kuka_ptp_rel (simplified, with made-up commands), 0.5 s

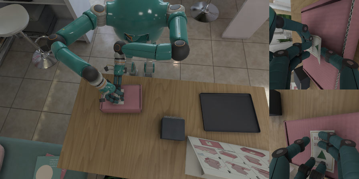R joints 121 64 -74 93 -75 64 -34, 605 -61 99, 22 46 -86, 6 -88 -46, 17, tips 0 -18 146, 12 17 147, -12 15 146. L joints 135 34 -85 111 -128 91 -71, 549 -74 103, 79 -5 -62, -62 -2 -79, 19, tips 0 21 145, 12 -15 146, -12 -16 147. Torso joints 327. Base. Camera 846 89 891, -36 -8 -93, -8 100 -5

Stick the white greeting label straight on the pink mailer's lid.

R: GRIP(25.8)
R: SET_middle({middle_x 0.0, middle_y 2.2, middle_z 0.1})
L: GRIP(15.3)
L: SET_thumb({thumb_x 0.0, thumb_y -2.7, thumb_z 0.6})
